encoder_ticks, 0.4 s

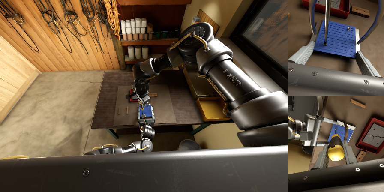R joints 95 -7 -128 90 -51 6 -117, 474 -4 208, 0 0 -100, 84 55 0, 32. L joints 12 -6 -79 63 61 -39 -153, 458 -33 34, 82 0 -57, 1 -100 0, 101. Torso joints 933. Base. Head -2 55. Camera 122 -3 817, 57 -2 -82, -4 -100 0
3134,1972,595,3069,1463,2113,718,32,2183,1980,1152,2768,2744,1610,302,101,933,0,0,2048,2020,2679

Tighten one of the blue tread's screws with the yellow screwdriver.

3077,2011,690,3055,1363,2058,1208,0,2184,1979,1151,2767,2745,1610,301,91,932,0,0,2048,2019,2679
